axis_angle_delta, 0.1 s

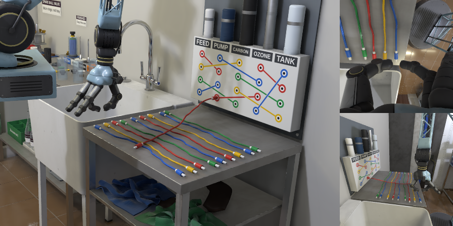R 396 219 931, -7 0 -100, -95 -32 7, 16, tips 0 -21 158, 30 123 159, 0 18 160, -30 123 159. Base. Camera -33 -1335 1436, 40 87 -30, 91 -40 5

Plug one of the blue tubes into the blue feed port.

position: -0.8 0.2 -0.2; rotation: -0.02 0.01 1.00 2.2; gripper: 1.5; thumb: 0.0 0.0 0.0; index: 0.0 0.2 -0.2; middle: 0.0 0.0 0.0; ring: 0.0 0.2 -0.2
base: 0.0 0.0 0.0
